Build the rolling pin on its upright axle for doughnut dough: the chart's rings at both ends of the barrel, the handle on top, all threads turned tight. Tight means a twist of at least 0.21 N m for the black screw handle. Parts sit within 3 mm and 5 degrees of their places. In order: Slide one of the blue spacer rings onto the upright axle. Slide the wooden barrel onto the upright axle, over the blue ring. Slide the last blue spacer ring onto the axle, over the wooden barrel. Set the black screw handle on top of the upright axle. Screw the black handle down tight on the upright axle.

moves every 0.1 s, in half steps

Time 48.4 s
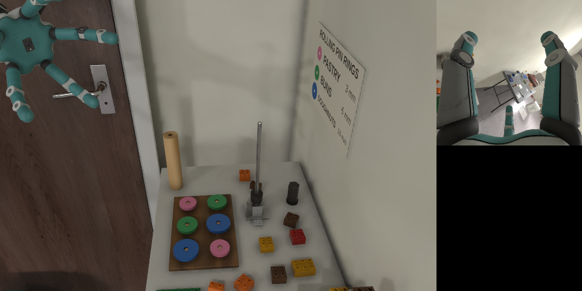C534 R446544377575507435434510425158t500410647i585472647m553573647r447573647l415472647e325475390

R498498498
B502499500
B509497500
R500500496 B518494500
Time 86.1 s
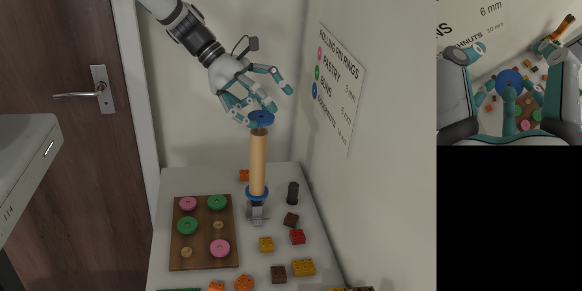C534 R525596427564567462424560477071t500427646i570477647m523527649r512483593l467487649e425489399

R494504499
R494506499500498500500
R496508500
R498508498
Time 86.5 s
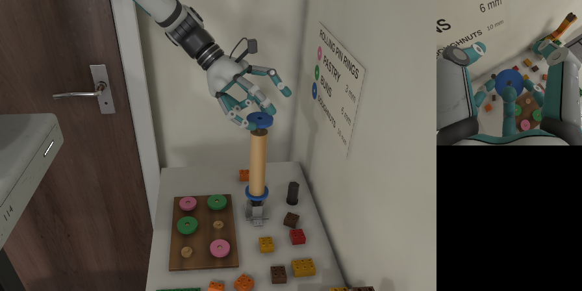C534 R524598427564567463424560477071t500427646i570477647m523527649r512483593l467487649e425489400

R498508498
R498508498
R498508498
R498508498
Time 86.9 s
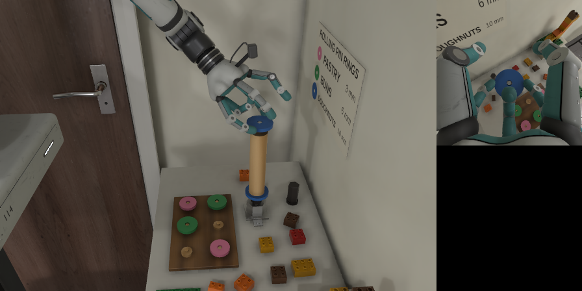C534 R525600427564567463424560477071t500427646i570477647m523527649r512483593l467487649e427490401

R498508498
R498510498
R498510498
R498508498
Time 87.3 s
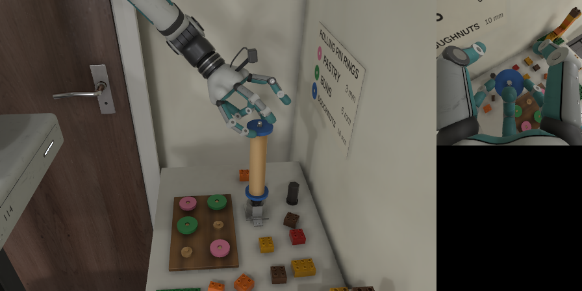C534 R525603427564567463424560477071t500427646i570477647m523527649r512483593l467487649e428491402

R496508498
R496506498
hold
hold
Rt500515500i490503500m506508500l491497500
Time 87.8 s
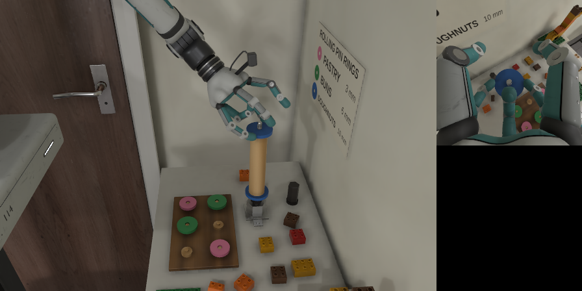C534 R524604427564567463424560477071t500427646i570477647m523527649r512483593l467487649e428492402

Rt500520500i483506501m508511500l487496500
hold
Rt500509500i488504499m507511499l488497499
Rm502506498l493499498
